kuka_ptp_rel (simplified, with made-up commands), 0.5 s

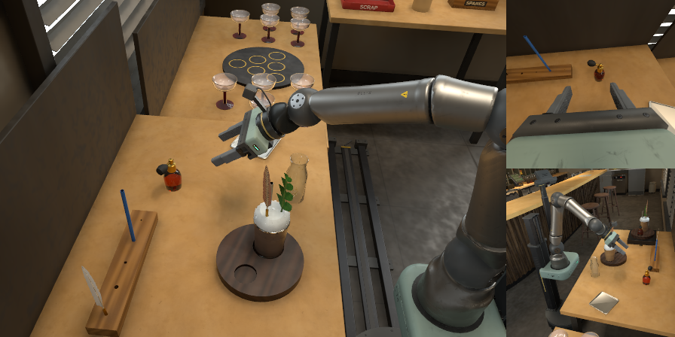R joints -34 8 -59 110 -125 -23 117, 600 -161 1047, 78 -9 -62, -6 -100 6, 73. Torso joints 376. Base. Camera 504 571 1653, 2 -74 -67, -100 -7 4

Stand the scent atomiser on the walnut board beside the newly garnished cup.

PTP_REL {A1 16.73, A2 21.26, A3 7.16, A4 -14.70, A5 11.18, A6 -12.44, A7 -1.41}
GRIP(69.9)
